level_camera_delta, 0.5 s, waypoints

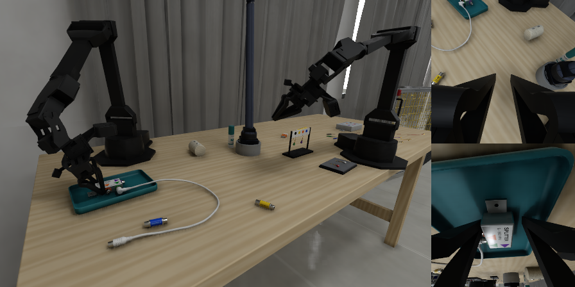R -291 275 505, 34 90 26, -59 -1 81, 49. L 182 111 634, -63 76 15, 13 -9 99, 19. Camera 294, 0 29 96, 100 -2 0

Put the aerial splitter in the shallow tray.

R491445473501501501499 L500500500500500500499
